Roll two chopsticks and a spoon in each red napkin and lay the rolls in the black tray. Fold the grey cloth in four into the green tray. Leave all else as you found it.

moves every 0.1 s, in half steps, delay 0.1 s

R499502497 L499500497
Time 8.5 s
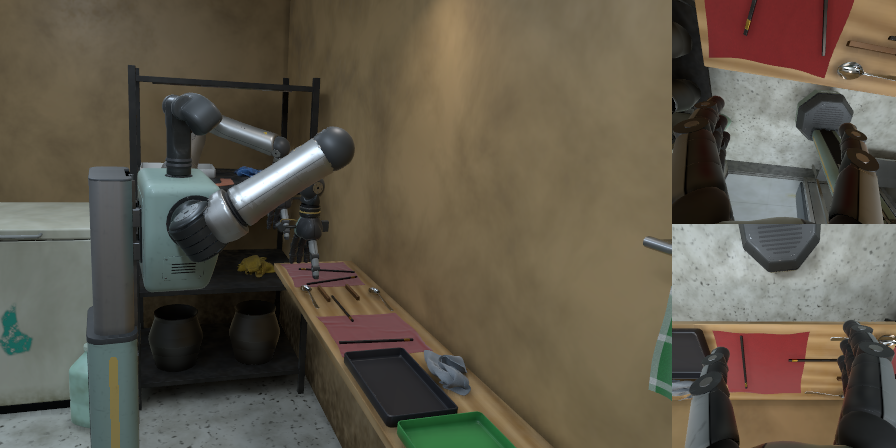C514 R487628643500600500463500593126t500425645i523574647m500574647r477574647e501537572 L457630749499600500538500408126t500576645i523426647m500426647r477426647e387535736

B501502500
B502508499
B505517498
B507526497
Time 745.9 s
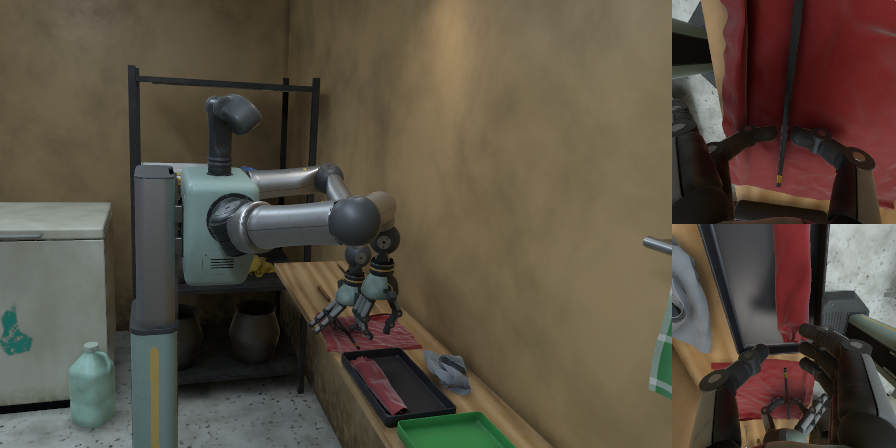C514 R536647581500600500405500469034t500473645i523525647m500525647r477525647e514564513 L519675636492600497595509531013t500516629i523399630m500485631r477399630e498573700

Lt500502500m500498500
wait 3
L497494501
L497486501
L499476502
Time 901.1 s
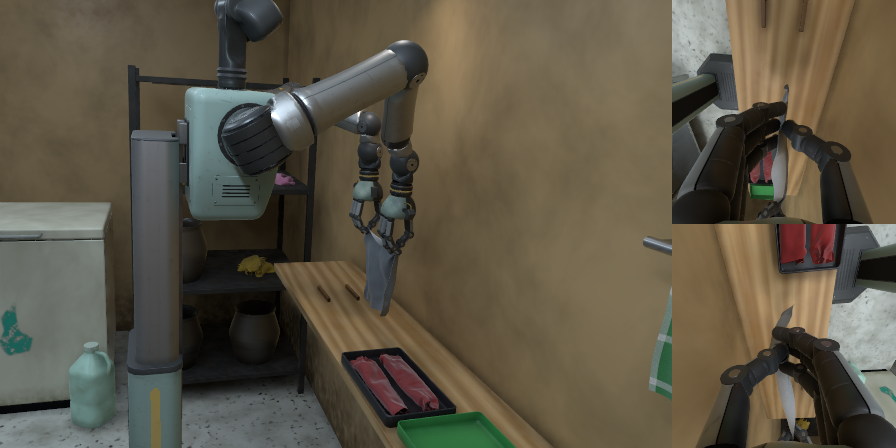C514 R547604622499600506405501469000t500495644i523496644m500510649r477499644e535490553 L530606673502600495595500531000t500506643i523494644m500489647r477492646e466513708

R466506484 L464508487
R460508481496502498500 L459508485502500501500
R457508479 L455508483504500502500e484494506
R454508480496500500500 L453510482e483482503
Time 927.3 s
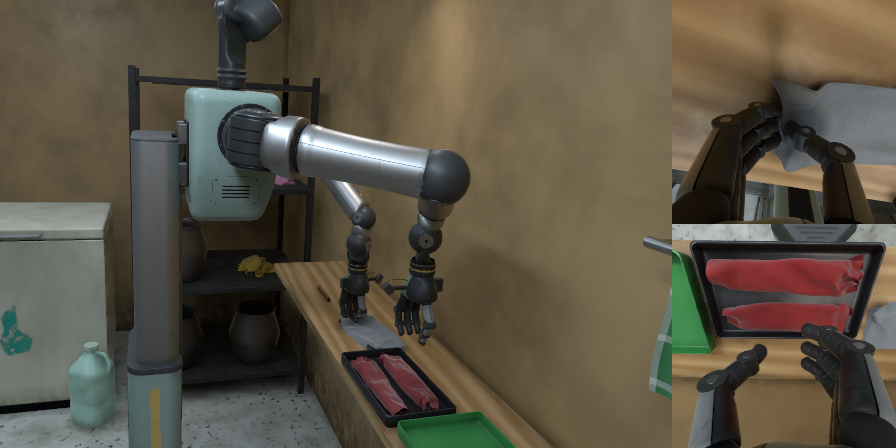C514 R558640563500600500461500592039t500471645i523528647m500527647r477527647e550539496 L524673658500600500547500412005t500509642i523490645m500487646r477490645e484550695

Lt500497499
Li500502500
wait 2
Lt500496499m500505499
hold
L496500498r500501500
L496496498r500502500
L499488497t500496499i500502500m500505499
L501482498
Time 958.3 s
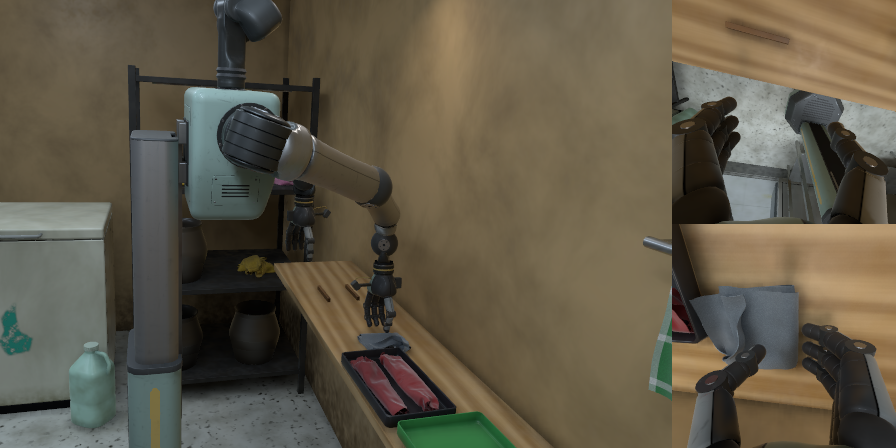C514 R543664631504599490461511592042t500470645i523529647m500529647r477529647e525558576 L480631688500600499544499410107t500563646i523438647m500438647r477438647e420531717

hold
R498502499t500497500i500503500m500503500r500503500
R499504497502500501500t500499500i500501500m500501500r500501500
R499504497502502501500t500496500i500504500m500504500r500504500
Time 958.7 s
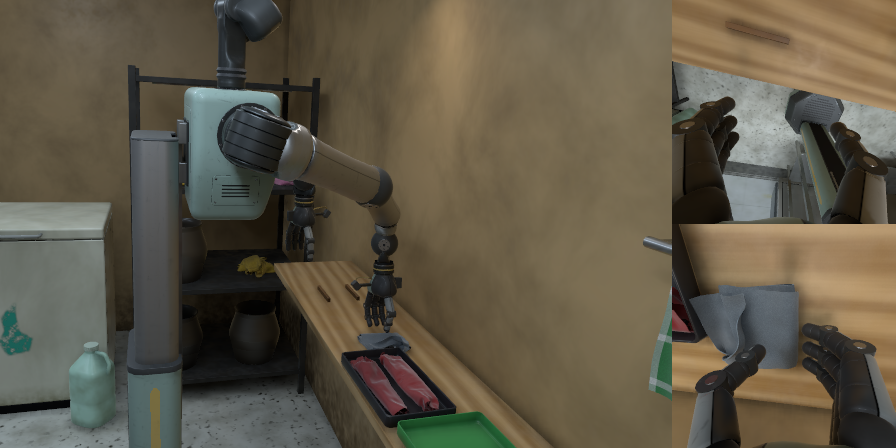C514 R543664632504599490461511592043t500469645i523529647m500529647r477529647e525558576 L480631688500600499544499410110t500565645i523437647m500437647r477437647e420531717

R499504497502502501500t500499500i500501500m500501500r500501500
R499506497504502502500t500496500i500504500m500504500r500504500
R499506497t500499500i500501500m500501500r500501500
R499506497503502499500t500495500i500504500m500504500r500504500
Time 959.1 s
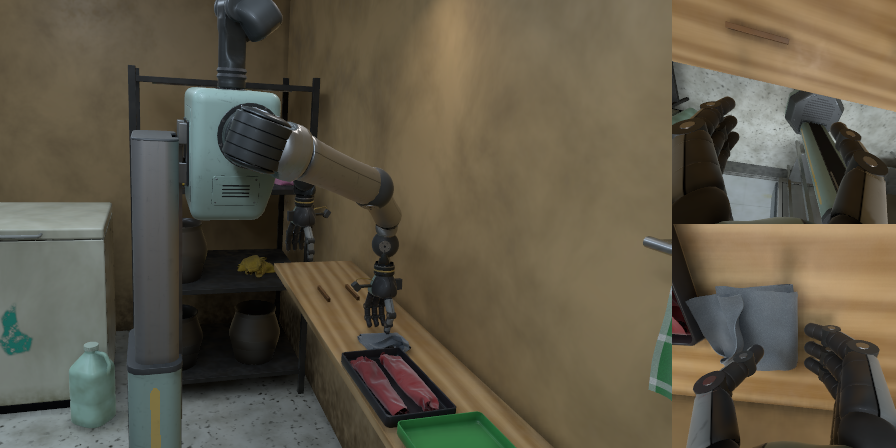C514 R543665632503600491463509592048t500467645i523532647m500532647r477532647e526559575 L480631688500600499544499410111t500565645i523437647m500437647r477437647e420531717

R497508496503504499500t500498500i500501500m500501500r500501500 L499500497
R498508495t500495500i500504500m500504500r500504500
R499508497t500499500i500501500m500501500r500501500
R499510497t500496500i500504500m500504500r500504500
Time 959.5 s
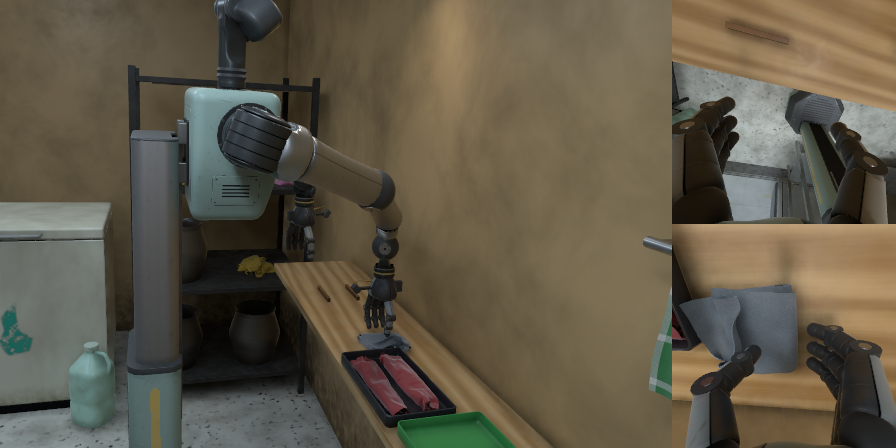C514 R543667631503600493464508593055t500463645i523535647m500535647r477535647e526560574 L480631688500600499544499410111t500565645i523437647m500437647r477437647e420531717

R498512499t500499500i500502500m500501500r500502500
R499514497t500495500i500505500m500505500r500505500
R499514497t500498500i500501500m500501500r500501500
R499512497t500496500i500504500m500504500r500504500
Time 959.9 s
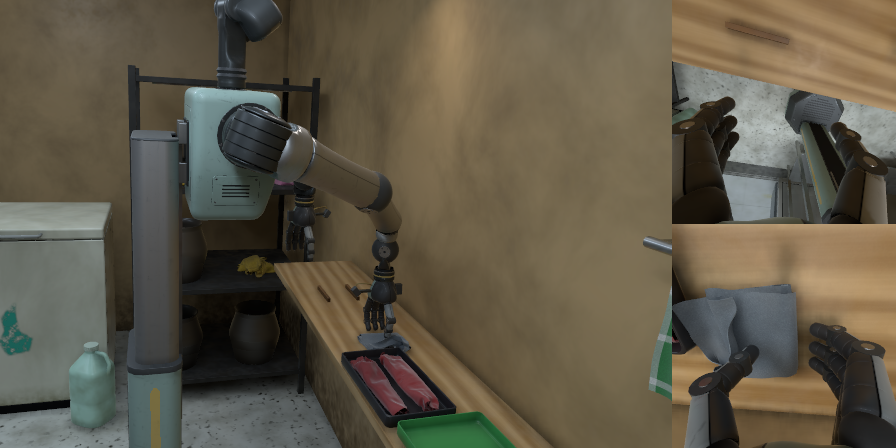C514 R543669631503600493464508593059t500461645i523538647m500538647r477538647e525561575 L480631688500600499544499410111t500565645i523437647m500437647r477437647e420531717

R499510497t500496500i500504500m500504500r500504500
R497508496
hold
R499502497
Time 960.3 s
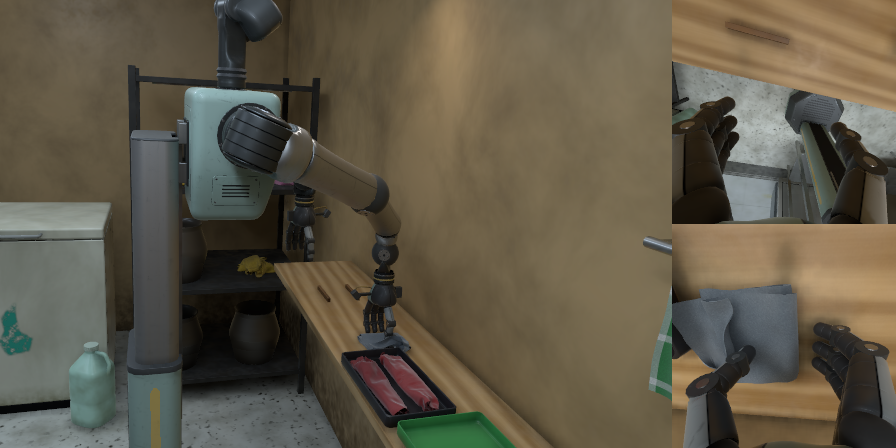C514 R543671631503600493464508593067t500457645i523542647m500541647r477541647e523562575 L480631688500600499544499410111t500565645i523437647m500437647r477437647e420531717

hold
Rt500501500i500498500m500499500r500499500
R498502499t500503500
R497502501t500507500i500497500m500497500r500497500
R497502501t500510499i500495500m500495500r500495500
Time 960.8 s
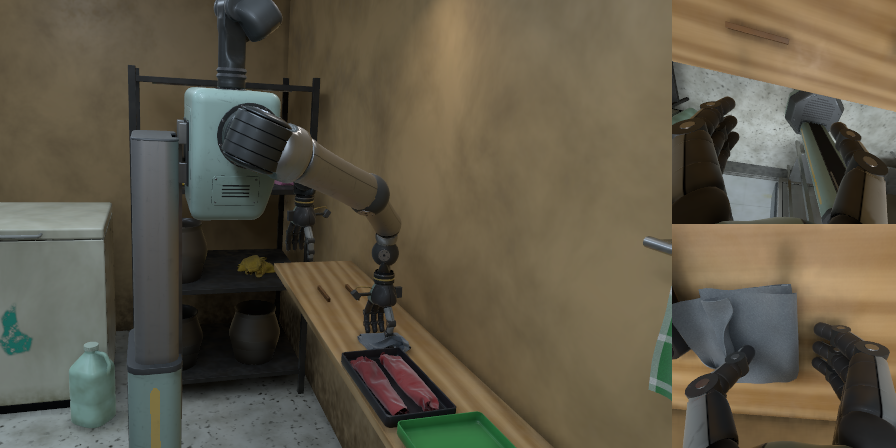C514 R543671631503600493464507593066t500457645i523541647m500541647r477541647e523562576 L480631688500600499544499410111t500565645i523437647m500437647r477437647e420531717

R497502501t500507500
R497502501t500509498i500494499m500494499r500494499
R497502501t500499500i500499500m500499500r500499500
R497500501i500498500m500499500r500499500
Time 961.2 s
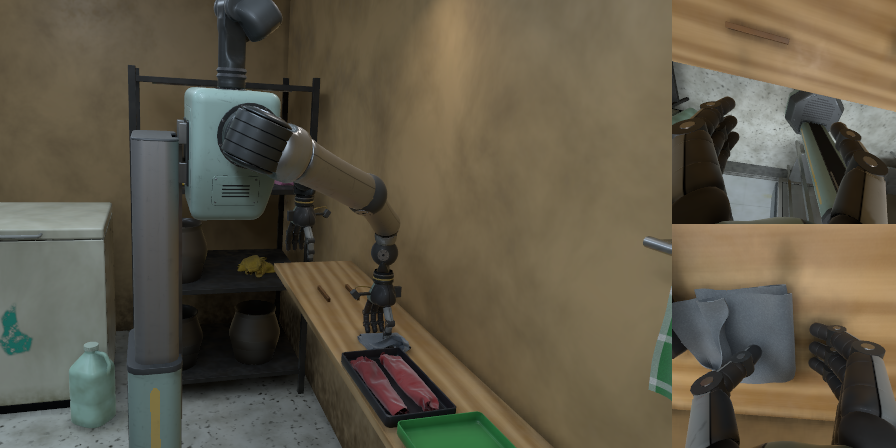C514 R543671633503600493464507593053t500466644i523536646m500536647r477536646e522563577 L480631688500600499544499410111t500565645i523437647m500437647r477437647e420531717

R496500503
Ri500499500
R498500499e495514497
R501500498e493520492
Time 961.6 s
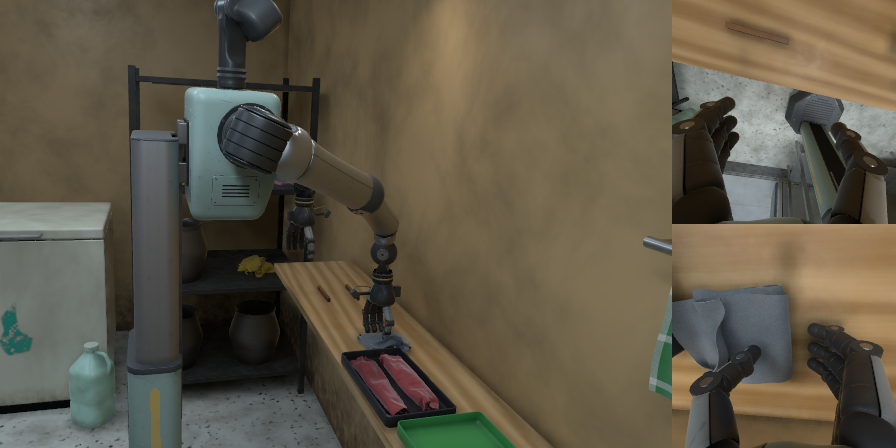C514 R543671633503600493464508593054t500464645i523535646m500535646r477535646e520563578 L480631688500600499544499410111t500565645i523437647m500437647r477437647e420531717

Re493520492
hold
R499500497e497514492
Re496518489
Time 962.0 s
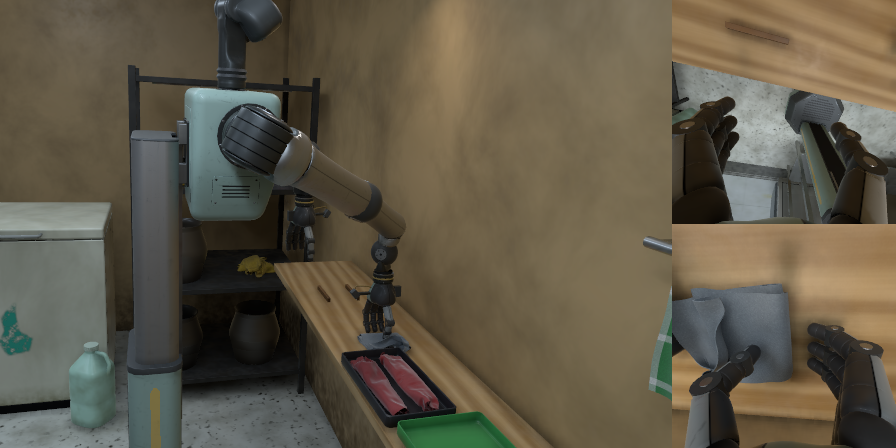C514 R543671633502600493464508593054t500464645i523535646m500535646r477535646e520567577 L480631688500600499544499410111t500565645i523437647m500437647r477437647e420531717

R501502498e497516488
R501500498e497516488
Re498518486
R501500498501500498500e499520484
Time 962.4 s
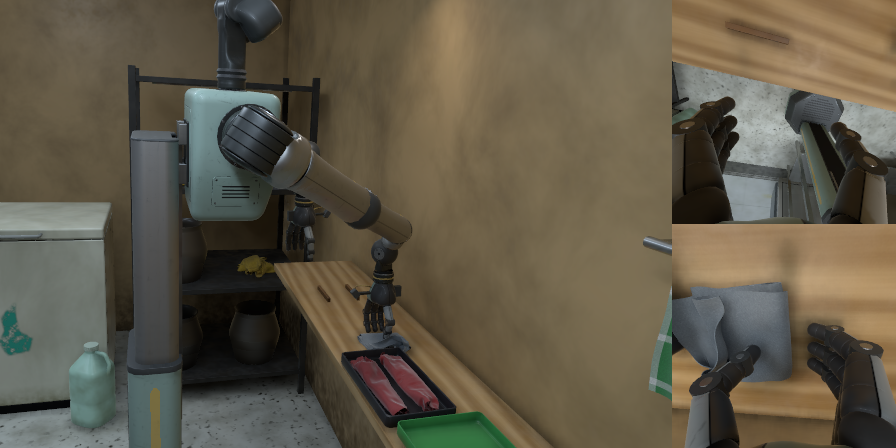C514 R543671633502600493464508593054t500464645i523535646m500535646r477535646e519571574 L480631688500600499544499410111t500565645i523437647m500437647r477437647e420531717

Re499522484
Re496524485
Re494524484
Re491528482
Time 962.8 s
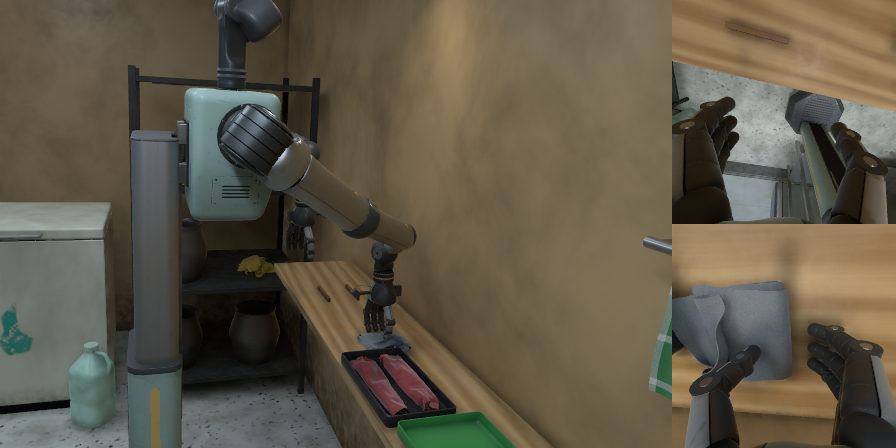C514 R543671633502600493464508593054t500464645i523535646m500535646r477535646e518576571 L480631688500600499544499410111t500565645i523437647m500437647r477437647e420531717

R499500497t500502500i500498500m500498500r500498500e488528483
R498500499i500499500m500499500r500499500e491518491
R499502502t500506500i500497500m500497500r500497500e494506499
Rt500501500i500499500m500499500r500499500e500494504
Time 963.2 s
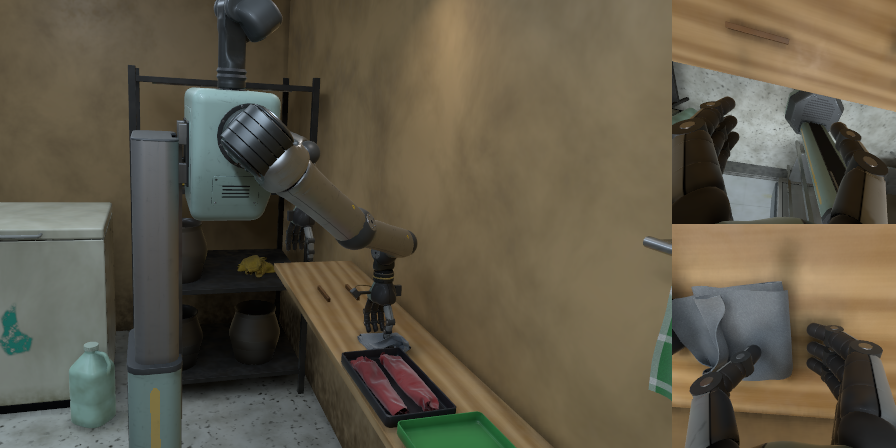C514 R543671633502600493464508593052t500464645i523534646m500534646r477534646e516582568 L480631688500600499544499410111t500565645i523437647m500437647r477437647e420531717

Rt500504500i500497500m500497500r500497500e506486507
R498500499t500501500i500499500m500499500r500499500e507484508
Rt500502500
R496500500t500505500i500497500m500497500r500497500
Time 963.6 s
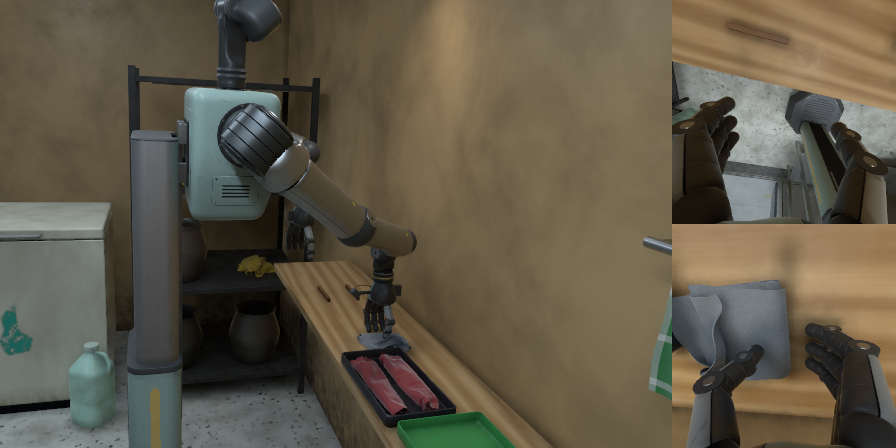C514 R543671634503600493464508593047t500468645i523532647m500532647r477532647e517580569 L480631688500600499544499410111t500565645i523437647m500437647r477437647e420531717

Rt500502500
Rt500502500i500499500m500499500r500499500
Rt500499500i500499500m500498500r500498500
Rm500499500r500499500
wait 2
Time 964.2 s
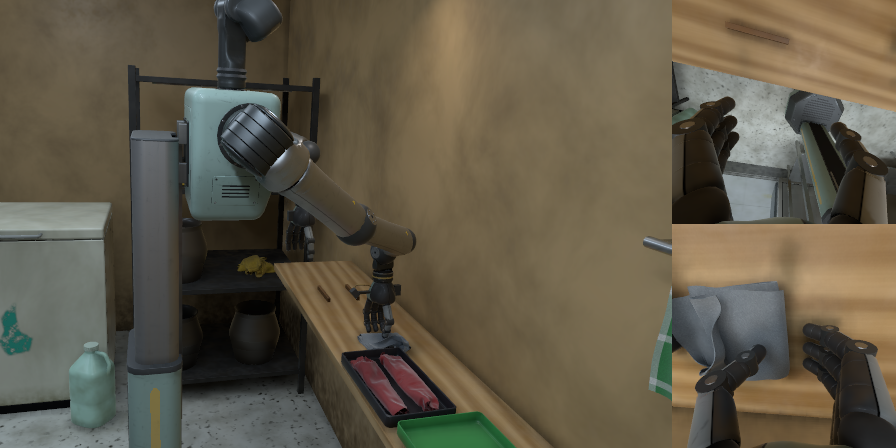C514 R542671634502600493464508593042t500469645i523529647m500529647r477529647e517579570 L480631688500600499544499410111t500565645i523437647m500437647r477437647e420531717

hold
hold
R500502496
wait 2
R499500497
hold
Rt500498500i500501500m500501500r500501500
R500500496i500502500m500502500r500502500
R501500494i500501500
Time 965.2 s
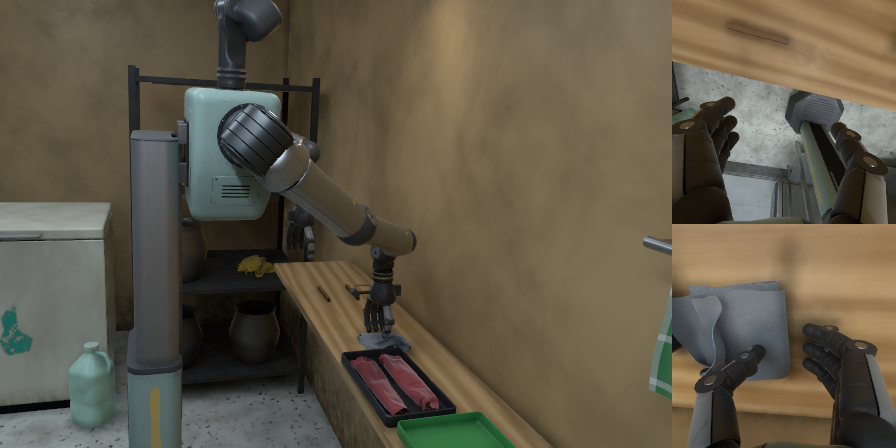C514 R542671634502600493464508593044t500468645i523530647m500530647r477530647e517579569 L480631688500600499544499410111t500565645i523437647m500437647r477437647e420531717

R499502493t500496500i500503500m500503500r500503500
R498502490502502501500t500498500i500501500m500501500r500501500
R498500490t500495500i500505500m500504500r500504500
R500500491t500499500i500502500m500501500r500502500
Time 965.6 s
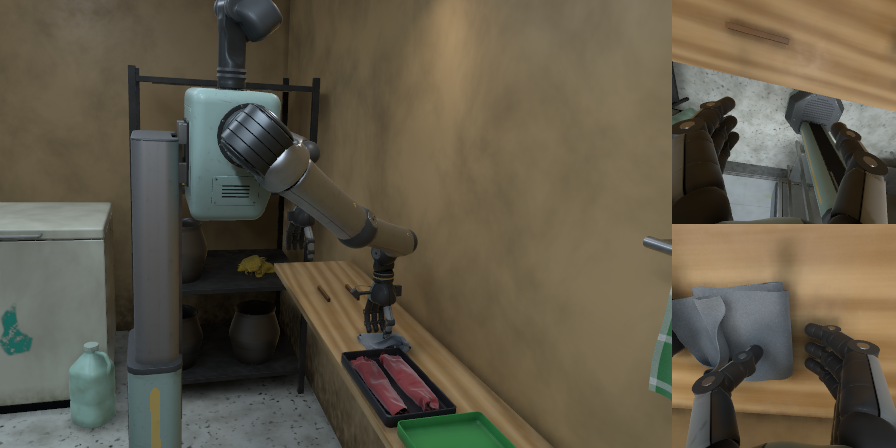C514 R543671633502600494465507593049t500466645i523532647m500532647r477532647e517581567 L480631688500600499544499410111t500565645i523437647m500437647r477437647e420531717

R500500491t500496500i500505500m500505500r500505500
R500500491t500498500i500501500m500502500r500502500
R500500491t500495500i500504500m500505500r500504500
R500500491502500501500t500498500i500501500m500501500r500501500
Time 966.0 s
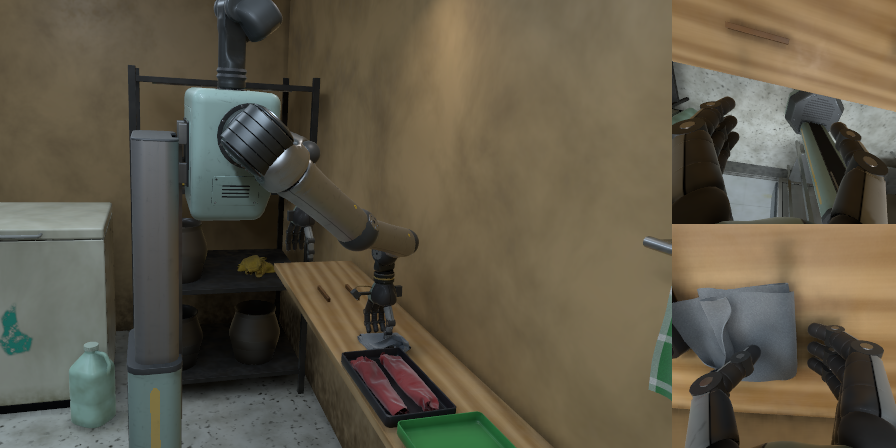C514 R543671631502600494465507593054t500463645i523535647m500535647r477536646e518581566 L480631688500600499544499410111t500565645i523437647m500437647r477437647e420531717

Rt500496500i500504500m500504500r500504500
R500502496t500494500i500506500m500506500r500506500
R499504497502500501500m500505500
R499504497
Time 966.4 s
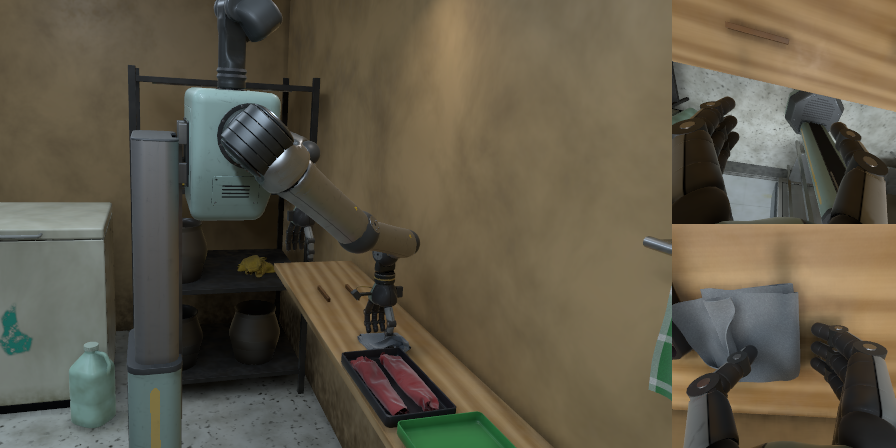C514 R543671631501600495465505593066t500458645i523541647m500541647r477541647e518583564 L480631688500600499544499410111t500565645i523437647m500437647r477437647e420531717

R499506497503500499500
R499508497
R497504496502500501500
hold
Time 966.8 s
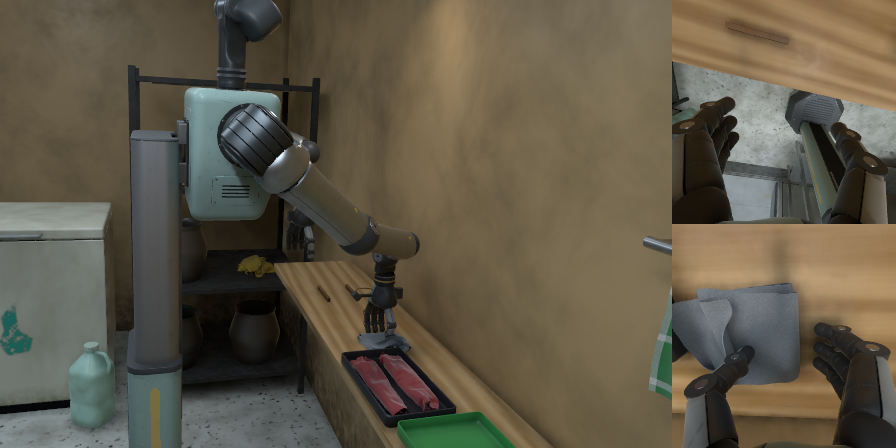C514 R543672631501600496465504593068t500456645i523542646m500542647r477542646e518583563 L480631688500600499544499410111t500565645i523437647m500437647r477437647e420531717

R499502497
hold
Rt500502500i500499500m500499500r500498500
R498502499t500503500i500498500
Rt500507500i500496500m500497500r500497500
R497502501t500510499i500494500m500495500r500495500
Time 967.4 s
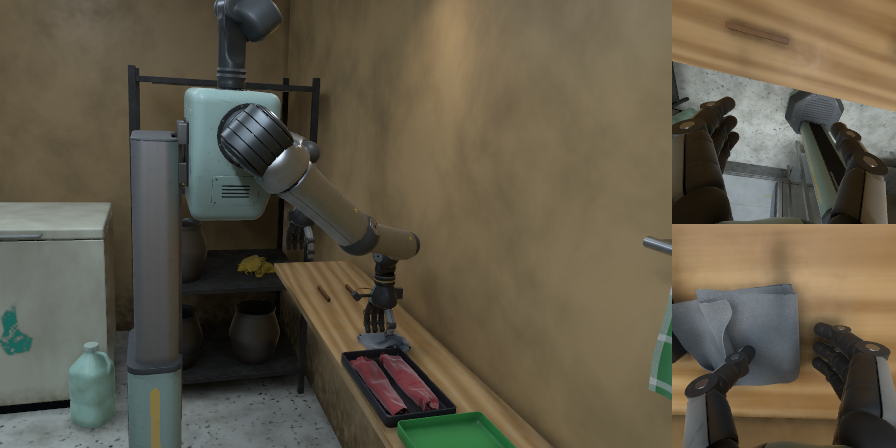C514 R543672631501600496465504593064t500459645i523541646m500541646r477541646e518583563 L480631688500600499544499410111t500565645i523437647m500437647r477437647e420531717

R497502501m500495500
R497502501t500509499i500494500m500493500r500494500
R497502501t500499501i500499500m500499500r500499500
R498502504t500499501m500499500
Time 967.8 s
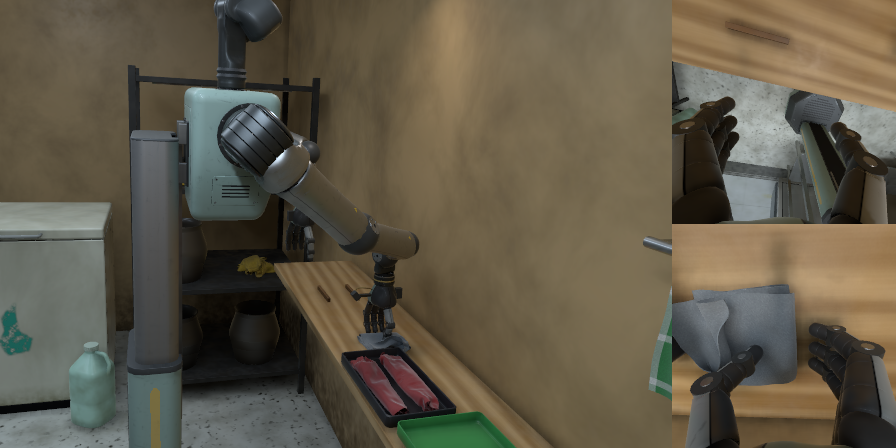C514 R542672632501600496465504593051t500467644i523536646m500536646r477536647e518583564 L480631688500600499544499410111t500565645i523437647m500437647r477437647e420531717

R498502504i500499500m500499500r500499500
R496502503t500501500r500499500
R496502503t500505499i500498500m500498500r500498500
R496502503t500508499i500497500m500497500r500496500
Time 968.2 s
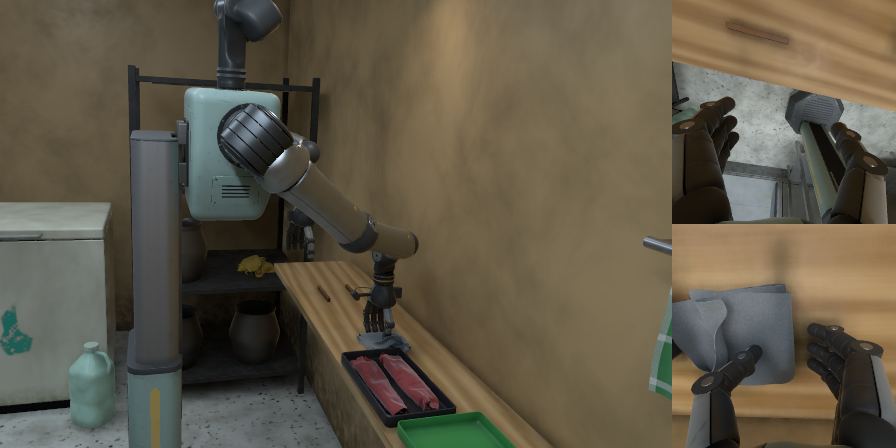C514 R542672633501600496465504593049t500467645i523534646m500534646r477534646e518582565 L480631688500600499544499410111t500565645i523437647m500437647r477437647e420531717

R496502503t500508499i500497500m500497500
R496502503t500508499i500496500m500496500r500495500
Rt500508499i500495500m500495500r500495500
R498502499t500496501i500498500m500498500r500498500
